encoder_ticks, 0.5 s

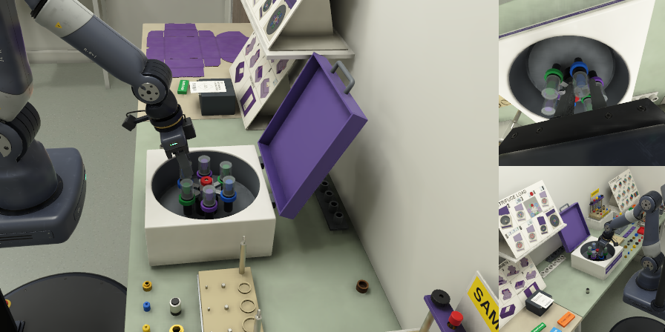R joints 7 16 114 5 34 -14, 427 -33 150, 27 2 -96, -5 100 0, 27. Torso joints 494. Base. Camera 400 -862 792, 16 78 -61, 99 -16 6
2127,2233,3349,2108,2434,1890,27,494,0,0,2048

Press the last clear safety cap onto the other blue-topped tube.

2127,2252,3359,2112,2404,1885,18,494,0,0,2048
